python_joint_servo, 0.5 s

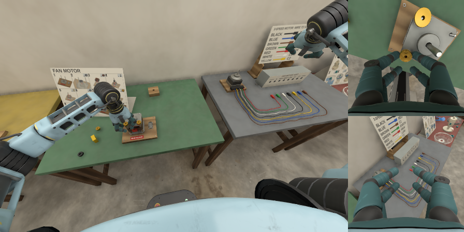R joints 102 82 -81 96 -136 86 -29, 523 -609 1239, 47 -67 -57, -82 -58 0, 28, tips 18 -22 131, 19 22 131, -19 22 131, -19 -23 131. L joints 62 40 -68 98 -111 95 -16, 484 168 940, 0 0 -100, 38 -93 0, 22, tips 19 18 131, 19 -19 131, -19 -16 131, -19 16 130. Torso joints 752. Base. Camera 127 -14 1444, 60 -10 -79, -17 -99 0
right.servo_j([1.772, 1.431, -1.406, 1.668, -2.382, 1.498, -0.499])
right.gripper.move(0.028)
right.move_thumb(0.018, -0.022, 0.131)
right.move_index(0.019, 0.022, 0.131)
right.move_middle(-0.019, 0.022, 0.131)
right.move_ring(-0.019, -0.023, 0.131)
left.servo_j([1.081, 0.705, -1.190, 1.707, -1.933, 1.661, -0.272])
left.gripper.move(0.022)
left.move_thumb(0.019, 0.018, 0.131)
left.move_index(0.019, -0.019, 0.131)
left.move_middle(-0.019, -0.016, 0.131)
left.move_ring(-0.019, 0.016, 0.130)
torso.move(0.752)
base.move(0.000, 0.000, 0.000)

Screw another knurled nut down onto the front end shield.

right.servo_j([1.773, 1.433, -1.406, 1.670, -2.382, 1.499, -0.499])
right.move_middle(-0.019, 0.023, 0.131)
right.move_ring(-0.019, -0.022, 0.131)
left.servo_j([1.102, 0.740, -1.219, 1.723, -1.907, 1.641, -0.658])
left.gripper.move(0.006)
left.move_thumb(0.019, 0.016, 0.131)
left.move_index(0.019, -0.014, 0.130)
